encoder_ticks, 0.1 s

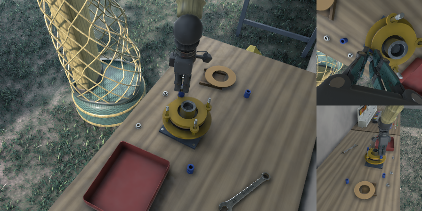R joints 115 6 -46 102 -113 42 -84, 594 -639 149, 0 0 -100, -6 -100 0, 13. Torso joints 768. Camera 626 -1288 815, -12 63 -77, 98 18 0
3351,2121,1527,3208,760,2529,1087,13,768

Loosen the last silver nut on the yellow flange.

3385,2158,1563,3207,700,2492,798,0,768
